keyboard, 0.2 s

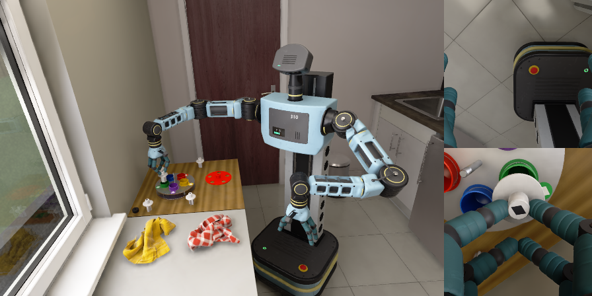R -360 660 1217, 0 100 0, -71 0 -71, 13, tips 19 -14 130, 19 15 131, -19 7 127, -19 -7 128. L 235 774 846, 0 100 0, -76 0 65, 112, tips 19 66 131, 19 -66 131, -19 -66 131, -19 66 131. Base. Camera 1493, -3 42 91, 100 8 0

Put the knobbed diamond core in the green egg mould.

R> f15 s1 x13
